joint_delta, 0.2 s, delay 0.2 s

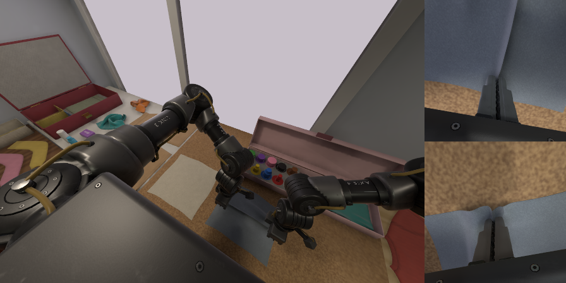R joints 85 8 -120 121 -66 -20 -68, 346 -97 818, 0 0 -100, -100 4 0, 2. L joints 85 10 -120 120 -65 -20 105, 354 107 818, 0 0 -100, -100 4 0, 2. Torso joints 767. Base. Head 30 47. Camera 120 40 1463, 59 34 -73, 50 -87 0

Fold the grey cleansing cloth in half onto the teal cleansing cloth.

R547501528546479540543498 L545501527546477538545498 B500500500 E500501
